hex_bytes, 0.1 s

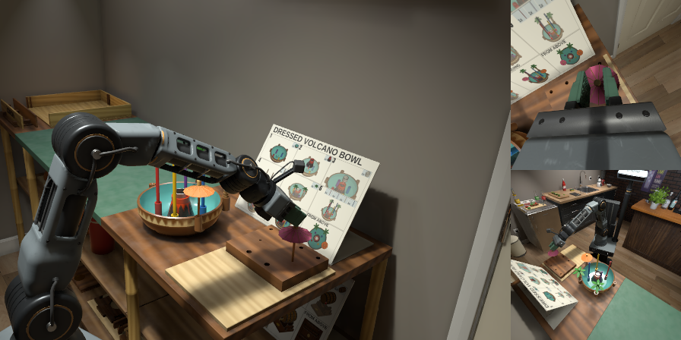R 124 494 953, 74 62 25, 31 0 -95, 24. Base. Camera 668, 2 37 93, 100 -6 0

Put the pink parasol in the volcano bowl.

7F47FE83B800800800BED800800800
